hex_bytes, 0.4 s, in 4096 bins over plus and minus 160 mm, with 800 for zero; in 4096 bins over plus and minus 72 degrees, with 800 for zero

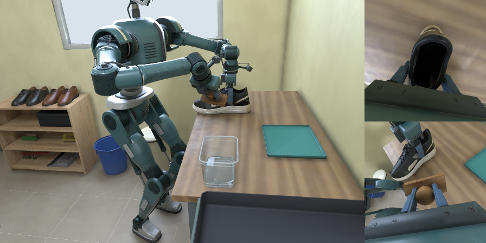R 98 365 1031, 31 77 56, 82 8 -57, 37. L 201 443 1212, 0 100 1, -17 1 -98, 70. Base. Camera 517, -3 42 91, 100 7 0

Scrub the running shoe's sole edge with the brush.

7119BA4B17207A2955FFF7C78977FF80380496472E800800800
